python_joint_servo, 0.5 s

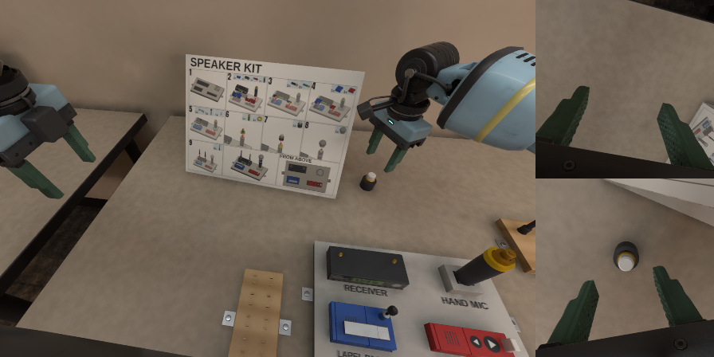R joints 118 27 -86 67 -93 93 -79, 636 -204 107, -1 0 -100, 88 47 -1, 56. L joints 133 73 -85 120 102 -103 -42, 415 360 212, 0 0 -100, 100 0 0, 69. Torso joints 363. Base. Camera 207 10 481, 66 9 -75, 13 -99 0
right.servo_j([2.059, 0.470, -1.493, 1.161, -1.615, 1.620, -1.373])
right.gripper.move(0.056)
left.servo_j([2.319, 1.274, -1.479, 2.087, 1.779, -1.802, -0.726])
left.gripper.move(0.069)
torso.move(0.363)
base.move(0.000, 0.000, 0.000)

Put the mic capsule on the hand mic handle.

right.servo_j([2.028, 0.473, -1.502, 1.163, -1.638, 1.579, -1.373])
